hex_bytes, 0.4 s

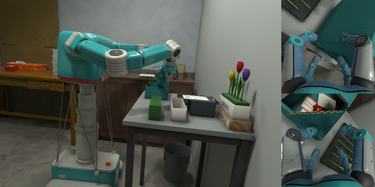R 167 121 1043, 8 73 68, 99 0 -11, 62, tips 0 -38 123, 38 0 123, 0 38 123, -38 0 123. L 200 117 1295, -13 73 -68, -14 -69 -71, 62, tips 0 38 123, 38 0 123, 0 -38 123, -38 0 123. Base. Camera 1043, 1 21 98, 100 -6 0

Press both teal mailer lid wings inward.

8817C48908008008008148008008008008008008008008008008008007E189089F800800800816800800800800800800800800800800800800800800800
